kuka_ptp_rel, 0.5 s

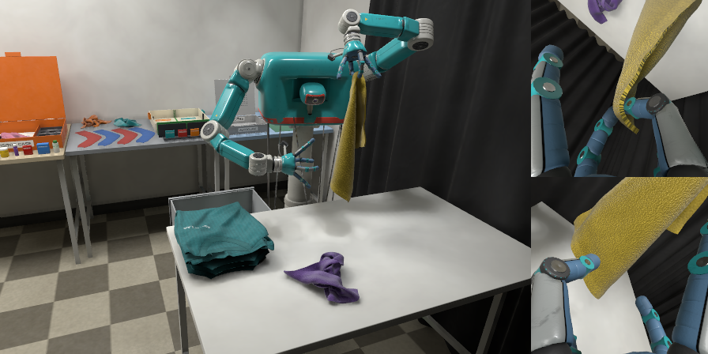R joints 24 33 -39 86 132 -53 -5, 421 -63 1087, 2 100 -3, 100 -2 0, 58, tips 0 -36 123, 96 0 109, 0 36 123, -93 0 111. L joints 114 45 -66 112 90 -100 98, 414 79 1416, 55 6 -83, -82 -11 -56, 0, tips 0 7 119, 76 0 122, 0 -7 120, -83 0 119. Torso joints 656. Base. Camera 1773 -472 1615, -91 15 -39, 15 99 3

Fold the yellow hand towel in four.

R: PTP_REL {A1 -0.85, A2 -0.05, A3 0.13, A4 -0.15, A5 0.02, A6 0.11, A7 -0.86}
R: GRIP(57.9)
L: PTP_REL {A1 1.91, A2 -1.87, A3 -2.87, A4 -3.80, A5 2.14, A6 -1.18, A7 11.15}
L: GRIP(0.0)
SET_torso({t1 0.8})
